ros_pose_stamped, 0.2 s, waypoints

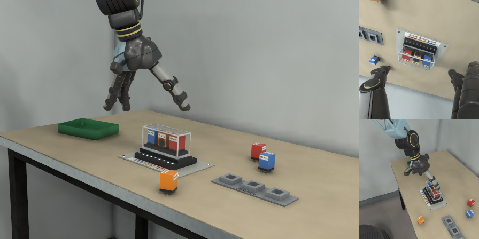R 663 14 157, 38 -4 -92, -23 96 -13, 152, tips 0 -90 176, 30 120 161, 0 87 179, -30 120 161. Camera -40 -765 347, 70 68 -21, 70 -71 4
pose: {position: {x: 0.6632, y: 0.0144, z: 0.1571}, orientation: {x: -0.129, y: 0.972, z: -0.044, w: 0.189}}
gripper: {position: 0.1523}
thumb: {thumb_x: 0.0000, thumb_y: -0.0896, thumb_z: 0.1765}
index: {index_x: 0.0303, index_y: 0.1203, index_z: 0.1609}
middle: {middle_x: 0.0000, middle_y: 0.0868, middle_z: 0.1789}
ring: {ring_x: -0.0303, ring_y: 0.1204, ring_z: 0.1608}

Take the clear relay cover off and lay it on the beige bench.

pose: {position: {x: 0.6833, y: 0.0027, z: 0.1479}, orientation: {x: -0.051, y: 0.980, z: -0.007, w: 0.191}}
gripper: {position: 0.1394}
thumb: {thumb_x: 0.0000, thumb_y: -0.0886, thumb_z: 0.1755}
index: {index_x: 0.0303, index_y: 0.1243, index_z: 0.1569}
middle: {middle_x: 0.0000, middle_y: 0.0868, middle_z: 0.1778}
ring: {ring_x: -0.0303, ring_y: 0.1244, ring_z: 0.1568}
